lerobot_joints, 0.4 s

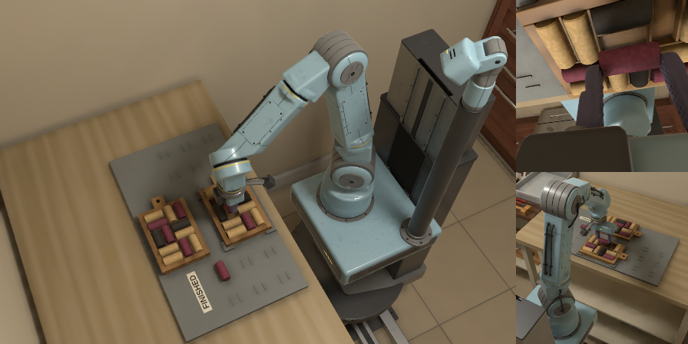R joints 33 7 37 124 -22 59 -8, 411 3 81, 0 -1 -100, -1 -100 1, 47. Torso joints 379. Camera 703 745 1408, -25 -50 -83, -90 43 0
{"j1.pos": 33.4, "j2.pos": 7.0, "j3.pos": 37.0, "j4.pos": 124.2, "j5.pos": -22.0, "j6.pos": 59.1, "j7.pos": -8.1, "grip.pos": 65, "t1.pos": 379.4}

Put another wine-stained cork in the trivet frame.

{"j1.pos": 32.4, "j2.pos": 9.3, "j3.pos": 36.5, "j4.pos": 127.1, "j5.pos": -22.0, "j6.pos": 53.3, "j7.pos": -4.9, "grip.pos": 52, "t1.pos": 379.4}
